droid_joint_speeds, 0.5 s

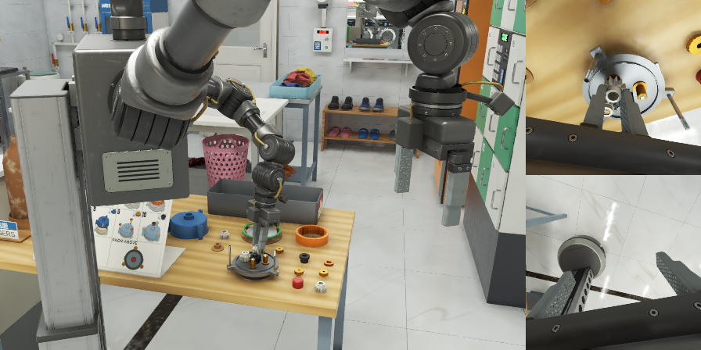R joints -19 131 19 112 -69 33 132, 416 -478 505, 0 0 -100, 0 -100 0, 110. L joints 67 39 -109 102 -62 -15 -12, 381 270 75, -15 -5 -99, 31 -95 0, 20. Torso joints 894. Base. Camera 30 -1045 765, 25 91 -33, 96 -26 1

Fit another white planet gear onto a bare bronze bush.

[0.00, 0.00, 0.00, 0.00, 0.00, 0.00, 0.00, 0.00, -0.04, -0.01, 0.00, -0.05, 0.03, -0.01, -0.04, 1.00, 0.000, 0.000, 0.000, 0.000]
